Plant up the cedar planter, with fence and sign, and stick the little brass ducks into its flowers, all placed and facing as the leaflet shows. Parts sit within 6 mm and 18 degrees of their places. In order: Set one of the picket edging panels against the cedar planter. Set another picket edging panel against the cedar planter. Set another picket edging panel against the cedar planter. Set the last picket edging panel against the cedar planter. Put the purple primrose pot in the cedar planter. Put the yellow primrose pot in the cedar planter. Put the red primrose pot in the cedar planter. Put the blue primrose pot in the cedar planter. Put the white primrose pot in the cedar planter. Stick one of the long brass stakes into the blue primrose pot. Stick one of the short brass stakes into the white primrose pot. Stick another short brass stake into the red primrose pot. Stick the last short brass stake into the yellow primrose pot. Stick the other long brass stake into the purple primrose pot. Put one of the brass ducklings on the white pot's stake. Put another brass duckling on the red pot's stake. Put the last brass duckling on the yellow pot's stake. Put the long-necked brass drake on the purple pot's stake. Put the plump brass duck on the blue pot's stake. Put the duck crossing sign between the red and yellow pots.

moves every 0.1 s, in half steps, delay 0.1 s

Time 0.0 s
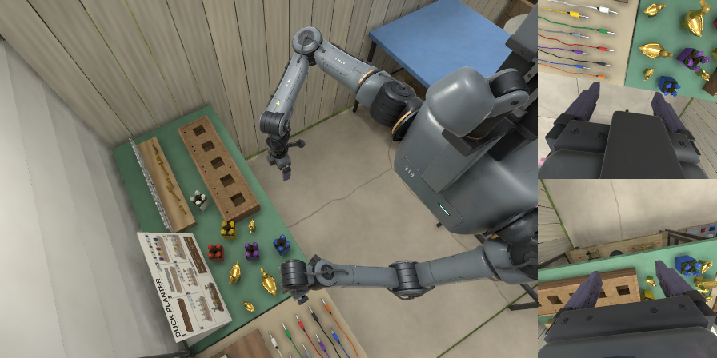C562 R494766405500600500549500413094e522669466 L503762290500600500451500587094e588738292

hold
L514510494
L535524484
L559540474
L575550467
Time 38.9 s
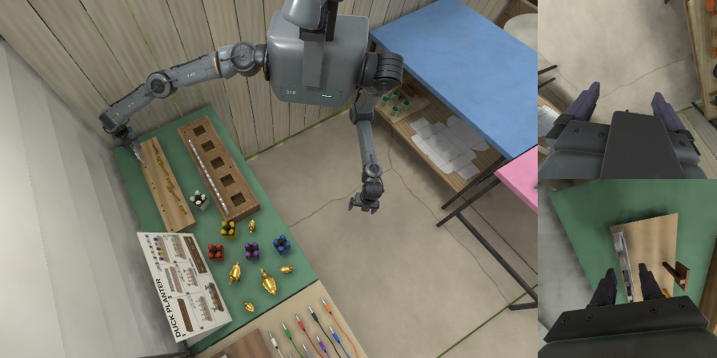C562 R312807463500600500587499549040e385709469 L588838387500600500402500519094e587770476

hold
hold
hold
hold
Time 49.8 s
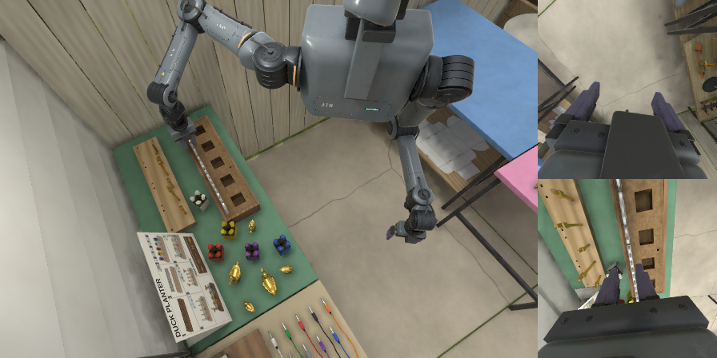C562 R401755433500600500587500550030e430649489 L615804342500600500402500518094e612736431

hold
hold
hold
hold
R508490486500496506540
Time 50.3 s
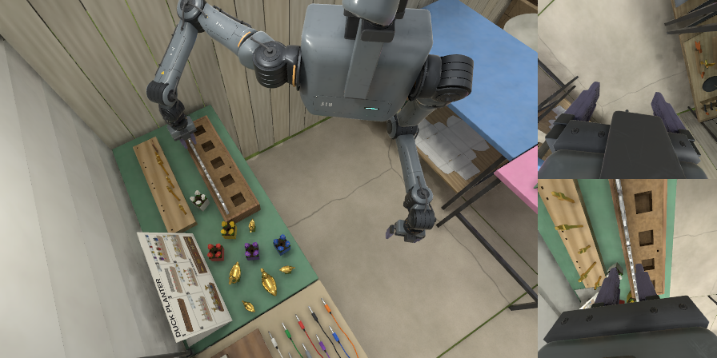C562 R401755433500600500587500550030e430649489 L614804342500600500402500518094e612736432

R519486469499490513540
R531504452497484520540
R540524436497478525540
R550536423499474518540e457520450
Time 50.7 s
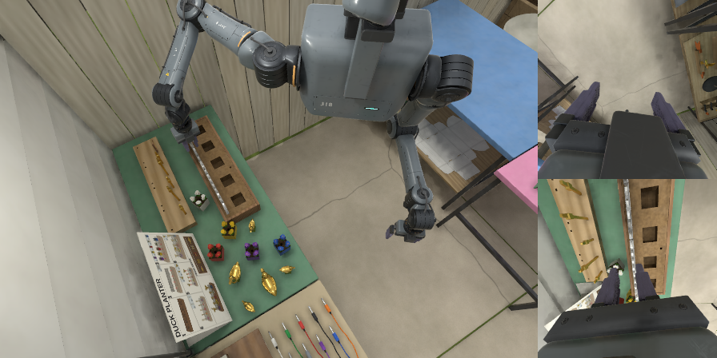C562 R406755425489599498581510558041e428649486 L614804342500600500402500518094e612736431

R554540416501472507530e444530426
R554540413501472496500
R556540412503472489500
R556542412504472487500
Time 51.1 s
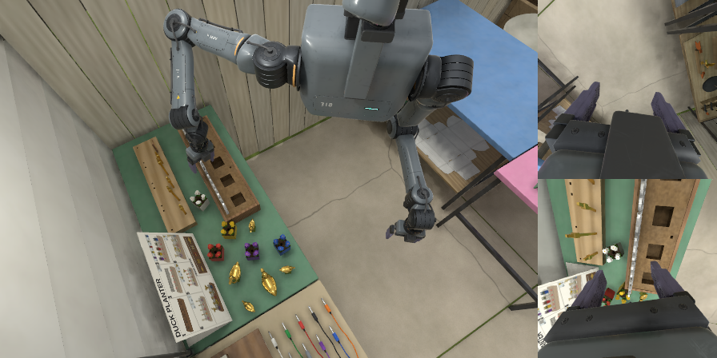C562 R417764406486599496567512573078e415655466 L614804342500600500402500518094e612736431

R556542412505470486500
R556540414504470487500
R554540416504472490500
R554540416504472493500
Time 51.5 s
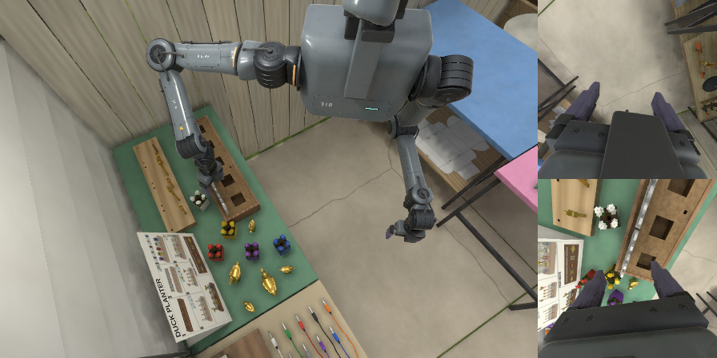C562 R429773386496600498549504587078e407660438 L614804342500600500402500518094e612736431

R556540412503472494500e504520367
R554540413503472497500
R554540413501472499500
R556540417500472500500
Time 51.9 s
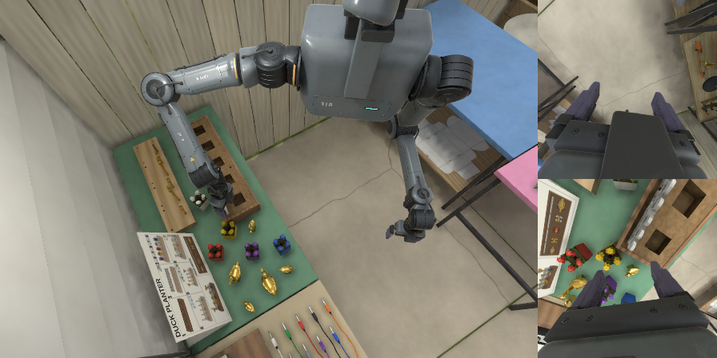C562 R441783367500600500529500596078e410665409 L614804342500600500402500518094e612736431

R556540414500472500500
R554540413499472499500
R556540414499472499500
R550540420500474500500e561528414
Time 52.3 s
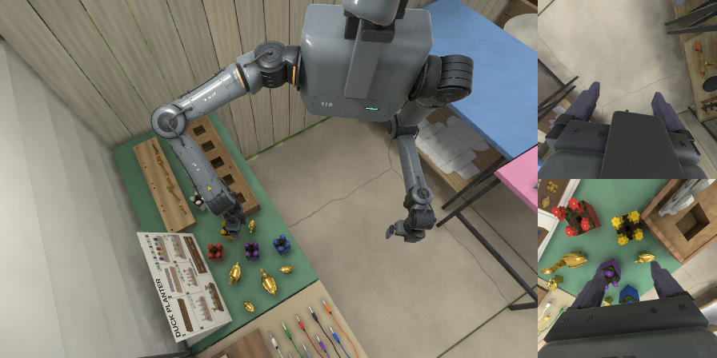C562 R453792347500600500508500600078e421672387 L614804342500600500402500518094e612736431

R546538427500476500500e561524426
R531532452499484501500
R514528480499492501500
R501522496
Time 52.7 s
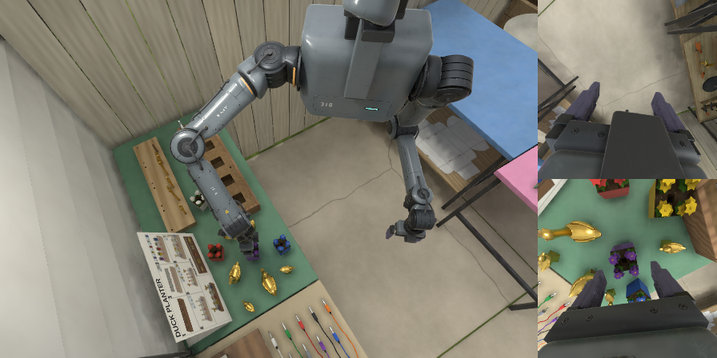C562 R462800334500600500493500600078e431678375 L615804342500600500402500518094e612736431

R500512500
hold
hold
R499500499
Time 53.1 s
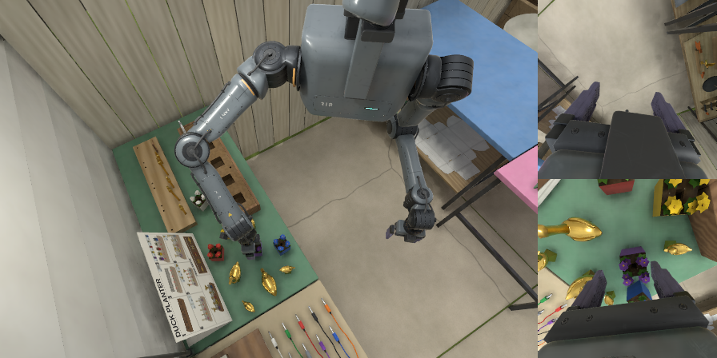C562 R462802334500600500492500600078e432679375 L614804342500600500402500518094e612736431

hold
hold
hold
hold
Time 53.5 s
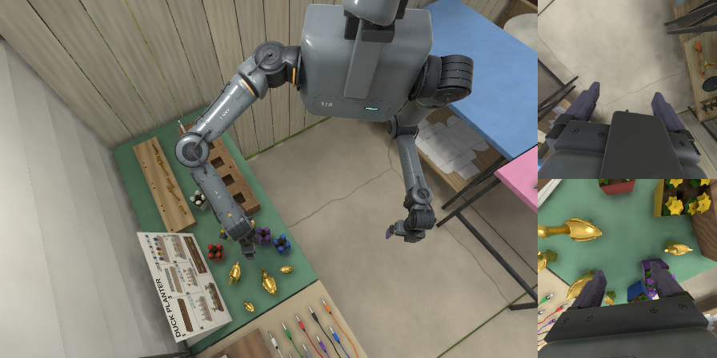C562 R461802334500600500492500600078e432679375 L614804342500600500402500518094e612736431

hold
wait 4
R513500518501502499500
R529500539
R542500557500504500500
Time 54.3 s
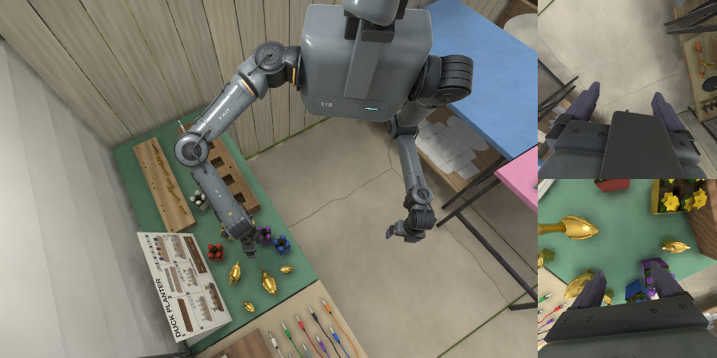C562 R465802338500600500493500600078e431679377 L614804342500600500402500518094e612736431

R549504567500506500500
R545522560
R533542543499502499500e511524500
R519556524499502499500e520534497
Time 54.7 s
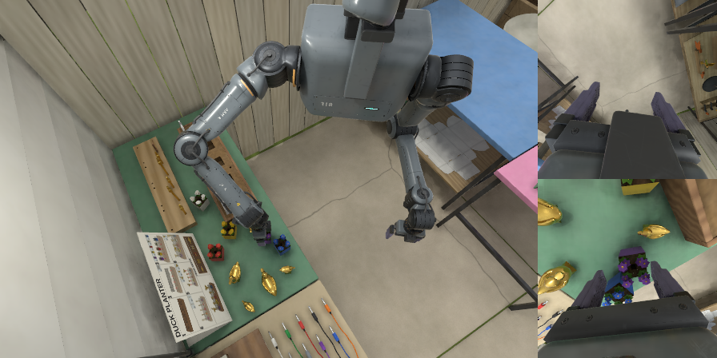C562 R474807350500600500496500600078e431683379 L614804342500600500402500518094e612736431

R506560508500502500460e524538495
R499550501500500500460
R501534499500500500460
R500518500500500500460
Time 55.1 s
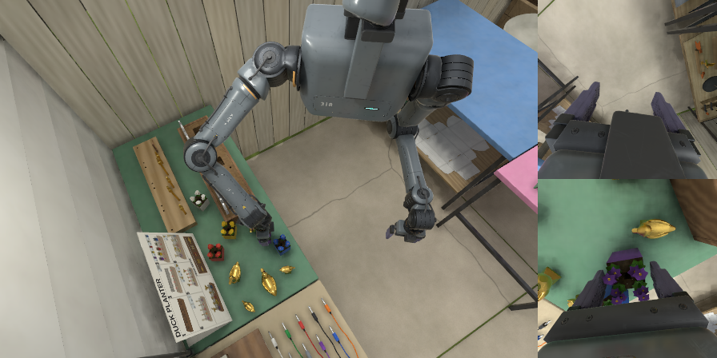C562 R475818351500600500497500600061e435690378 L614804342500600500402500518094e612736431

R500506500500500500460
R500502500500500500490
R500502500500500500490
R500502500500500500490
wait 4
R500472500
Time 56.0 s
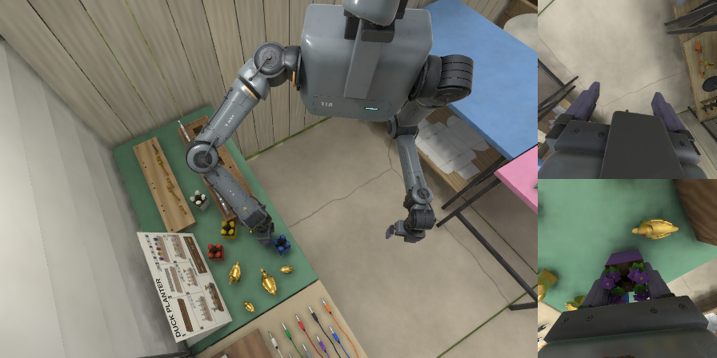C562 R475818351500600500497500600055e435690378 L614804342500600500402500518094e612736431

R500440500
R497412497
R497398500e462438510
R492398509500496500500e462436516
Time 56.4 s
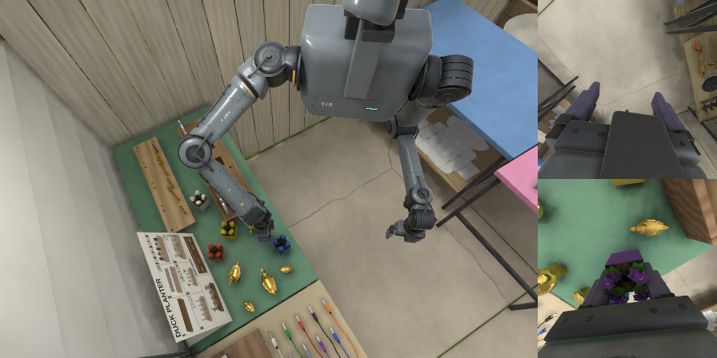C562 R475804351500600500497500600055e428680380 L614804342500600500402500518094e612736431

R483414523500492500500e461444529
R461456551501484499500
R443494576501476499500
R436512588500472500500e450498594
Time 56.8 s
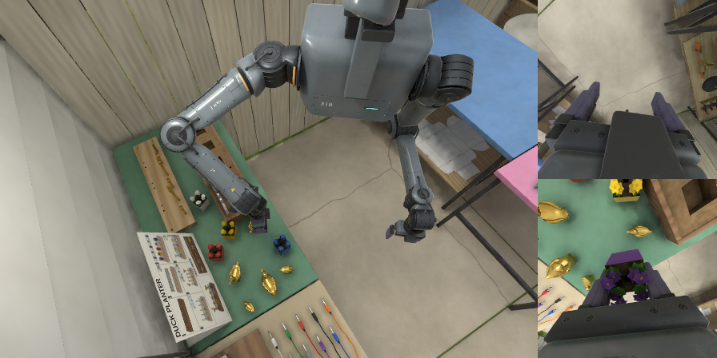C562 R469790359501600500487500599055e418671391 L614804342500600500402500518094e612736431

R435514590500472500500e456498600
R436514588500472500500e462498608
R436512586500472500500
R437514584500474500500
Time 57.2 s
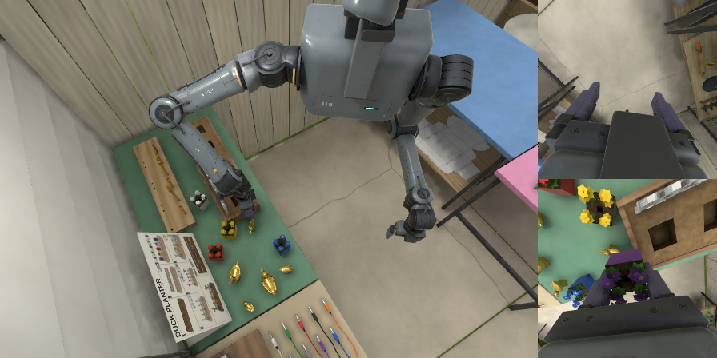C562 R455793379501600500466500594055e410670414 L614804342500600500402500518094e612736431

R444514574500476500500
R462520550500484500500e495498548
R480524523500492500500
R494518506500496500500
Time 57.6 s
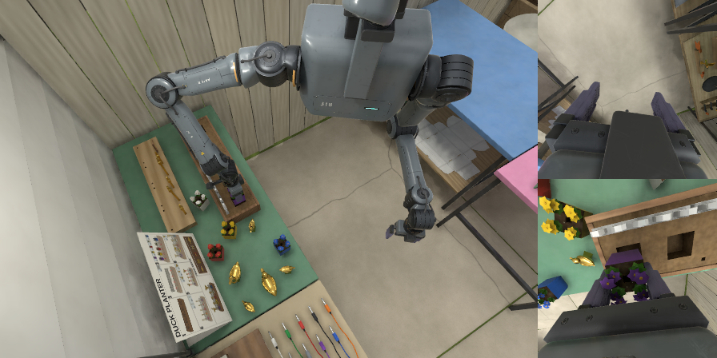C562 R444797393501600500453500588055e408669425 L614804342500600500402500518094e612736431

R499510501
hold
hold
hold
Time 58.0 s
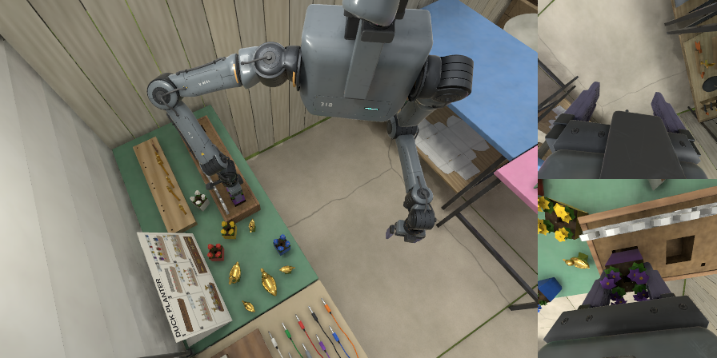C562 R444799394501600500452500588055e408670425 L614804342500600500402500518094e612736431

R500508500
R500520500
R500524500
R500522500
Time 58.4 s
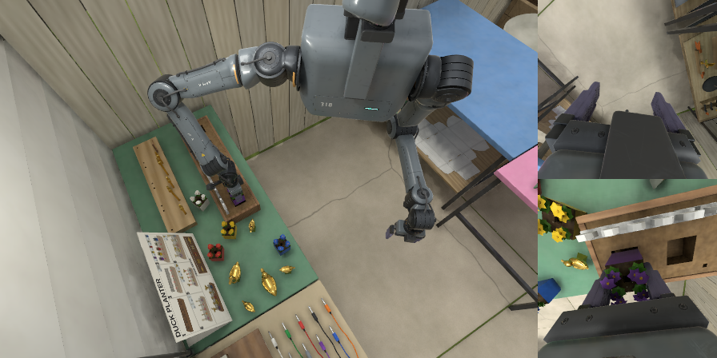C562 R444802393501600500452500588055e409672422 L614804342500600500402500518094e612736431

R500528500
R500536500
R500534500
R500526500
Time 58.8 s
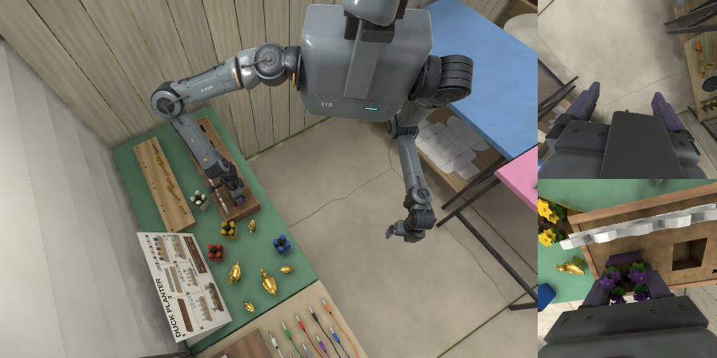C562 R444809393501600500452500588055e410676418 L614804342500600500402500518094e612736431

R500514500
R500504500
hold
hold
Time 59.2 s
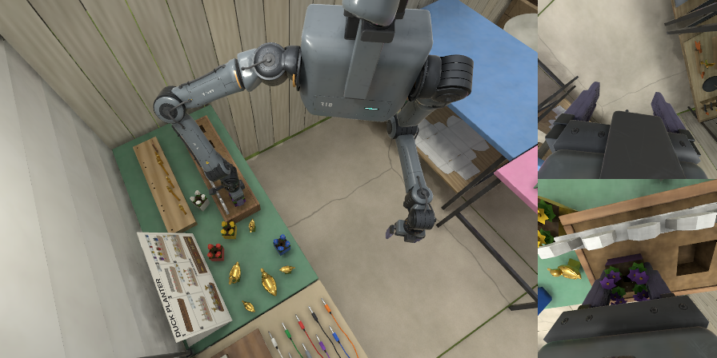C562 R444811393501600500452500588055e411677418 L614804342500600500402500518094e612736432

R500502500500500500517
hold
hold
hold
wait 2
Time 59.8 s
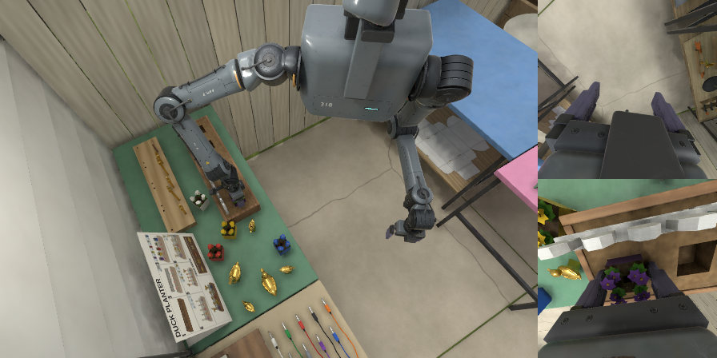C562 R444812393501600500452500588072e411678417 L614804342500600500402500518094e612736431

R500484500
R500456500
R497430497500498500500
R497410494500494500500
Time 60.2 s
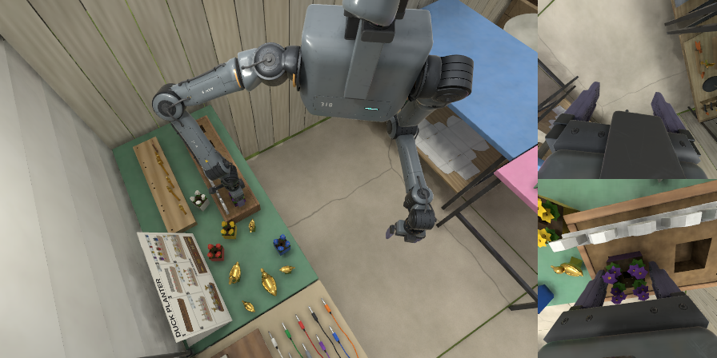C562 R444805393501600500452500587072e409672423 L614804342500600500402500518094e612736431

R496412482500486500506
R493432468500474500500
R491454458501466499500
R490470453503462500500
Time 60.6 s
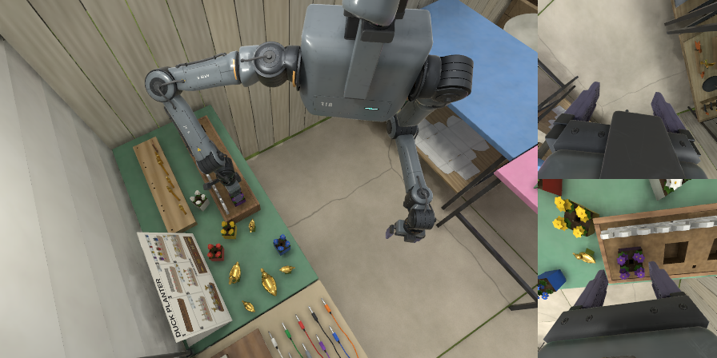C562 R443788388501600500439500579072e407665429 L614804342500600500402500518094e612736431

R490484453501464501500
R490494453500464500500
R488498455500464500500e502498466
R488500455500464500500
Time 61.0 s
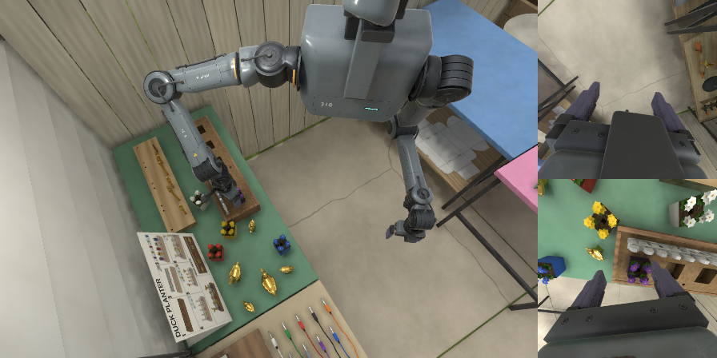C562 R440785378500600501419500559078e408666422 L614804342500600500402500518094e612736431

R490500456500464500500
R490502456500464500500
R490510453499464499500
R490526453500464500500
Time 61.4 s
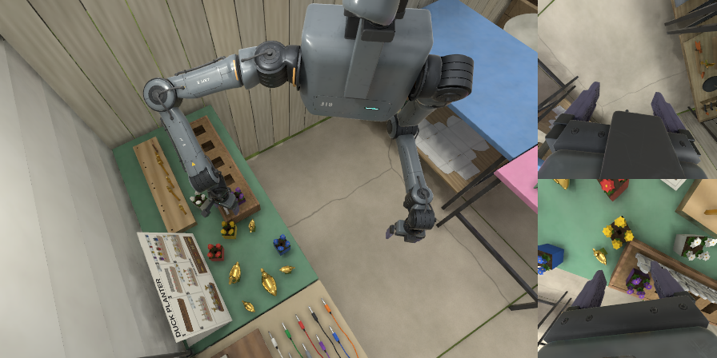C562 R438785368500600501406500534078e409667414 L614804342500600500402500518094e612736431

R490546459500464500500
R491562461499466499500
R493560470499476501500
R497546483499488501500e517520466
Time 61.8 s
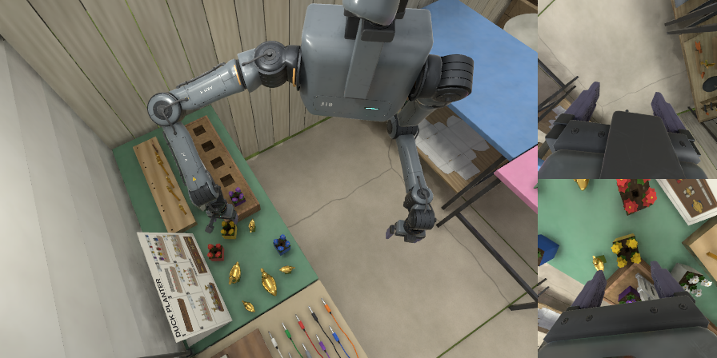C562 R435796359501600501400500509078e413673403 L614804342500600500402500518094e612736431

R499530496500494500500
R499514499
R500506500
hold
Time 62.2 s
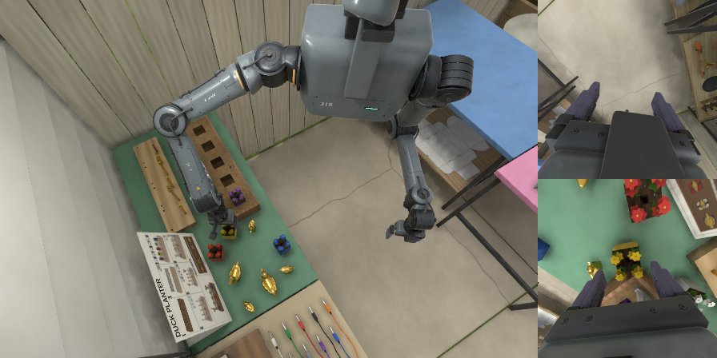C562 R435802358500600501400500504078e415675400 L614804342500600500402500518094e612736431

hold
hold
R499522499499502501500
R499544499
R503558500
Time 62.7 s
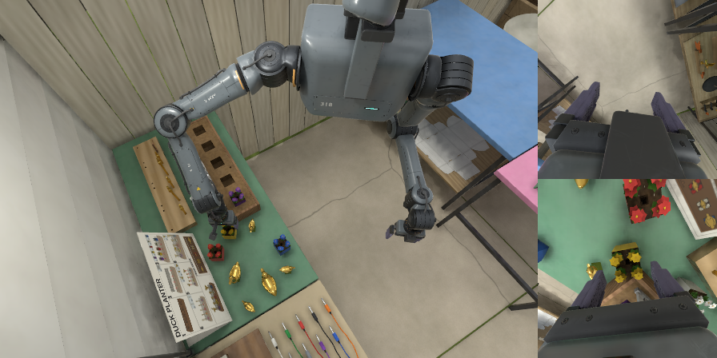C562 R435806358500600500400500505078e416678398 L614804342500600500402500518094e612736431

R501560499499500499460
R500550500499500499460
R499534501500500500460
R499516499
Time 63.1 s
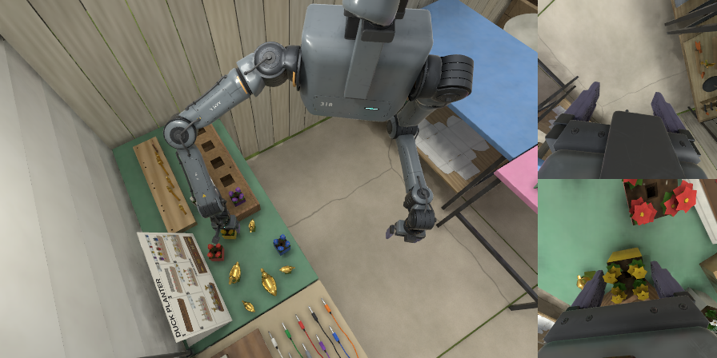C562 R435817358500600500400500505078e421685395 L614804342500600500402500518094e612736431

hold
R500498500499500501460
R500500500500500500490
R500500500500500500490
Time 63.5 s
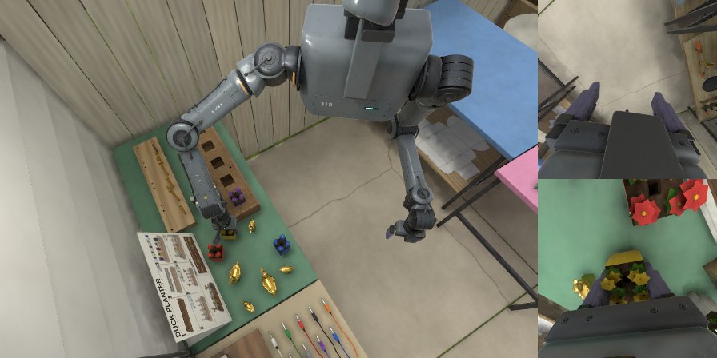C562 R435818358500600500400500505056e421685395 L614804342500600500402500518094e612736431

R500498500500500500490
hold
hold
hold
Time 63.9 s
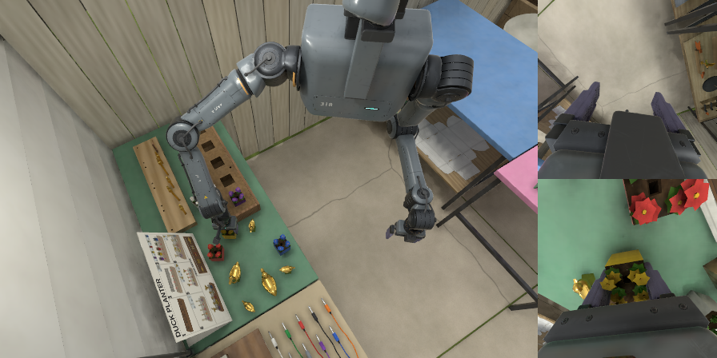C562 R435818358500600500400500505056e421685395 L614804342500600500402500518094e612736431

R499500499
hold
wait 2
R500470500
R500438500
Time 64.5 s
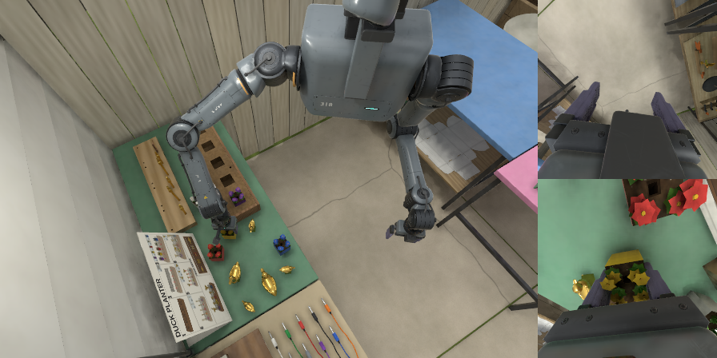C562 R435818358500600500400500505056e420684396 L614804342500600500402500518094e612736431

R497412500
R499398501
R500390506500498500500e468436541
R499390513500496500500e472442548
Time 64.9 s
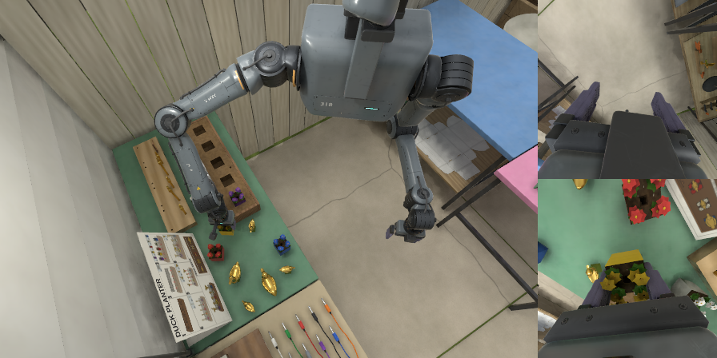C562 R435797358500600499400500505056e412671405 L614804342500600500402500518094e612736431

R497394523501494499500e475450560
R496404535501490499500e478456568
R494434564501484501500
R491468595501476501500
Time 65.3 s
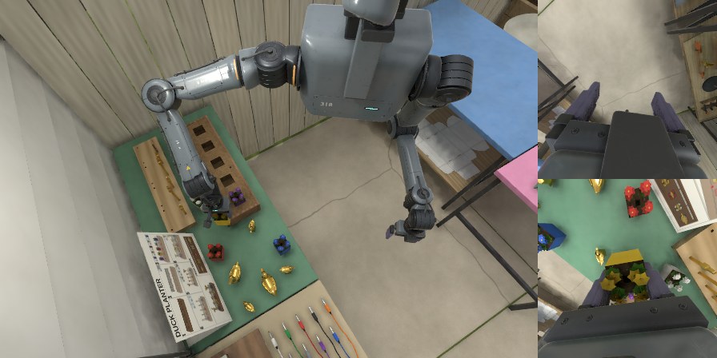C562 R434775364500600499400500499056e407661420 L614804342500600500402500518094e612736431

R490490610501472499500
R490498610501472499500
R490500610500472500500
R491500609500472500500
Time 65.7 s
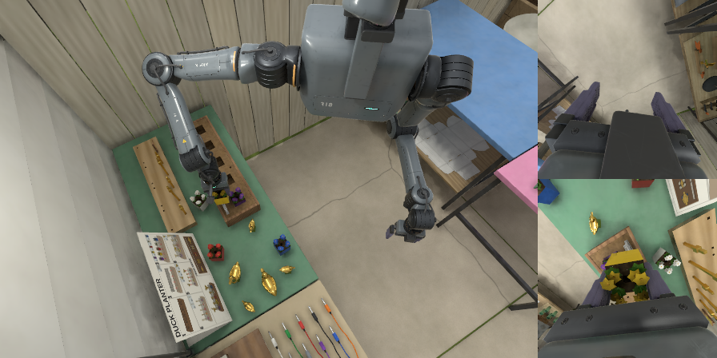C562 R432773388500600500402500478056e408658445 L614804342500600500402500518094e612736431

R490500610501472499500
R490506605501472499500e532480601
R491538581500478500500e515484542
R496576552500486500500e488494469
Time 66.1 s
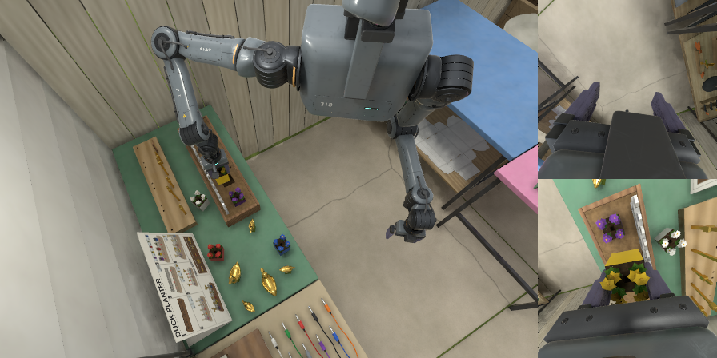C562 R431775411500600500409500458055e413654463 L614804342500600500402500518094e612736431

R498592534500490500500e475512425
R497588523500494500500e478526420
R500566514500496500500e487532439
R500542503e494524460
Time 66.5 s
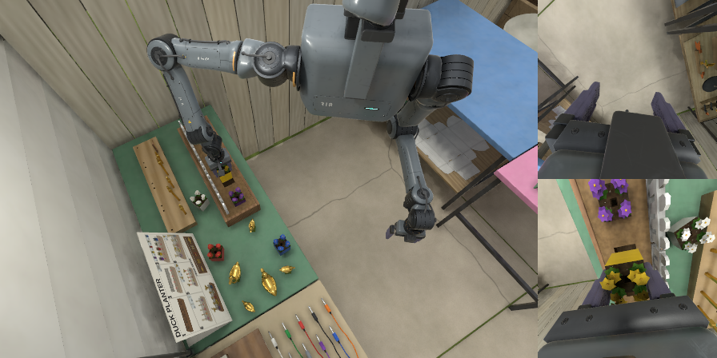C562 R430794418500600501412500452055e408659447 L614804342500600500402500518094e612736431

R500522500
R500510500
hold
hold
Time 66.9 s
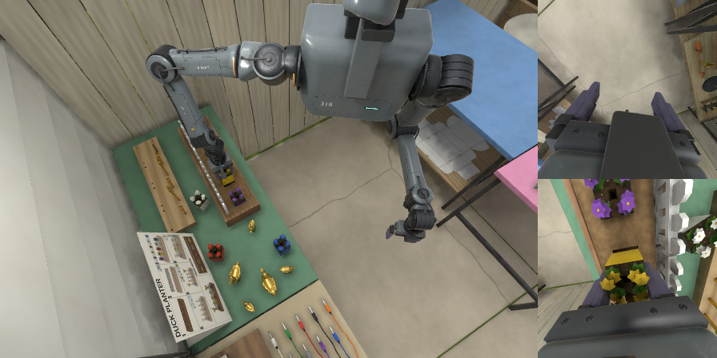C562 R430799419500600500412500452055e408661444 L614804342500600500402500518094e612736431

hold
hold
R500510500501500501500
R499520501503500503500
R500524500
